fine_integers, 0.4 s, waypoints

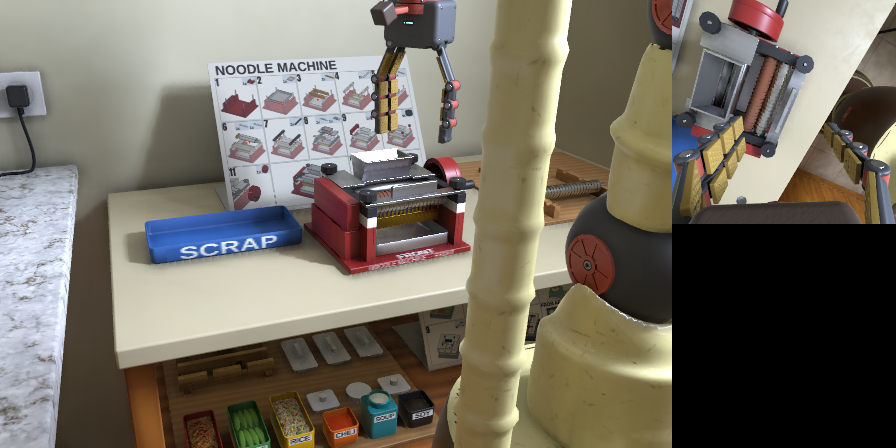R 459 26 214, -1 -1 -100, -87 -49 1, 93. Camera -359 430 432, 87 -30 -38, -32 -95 0
45918,2562,21426,27066,-15750,-100,9300

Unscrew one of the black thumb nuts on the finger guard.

46237,-820,19234,18253,-25369,-87,3918
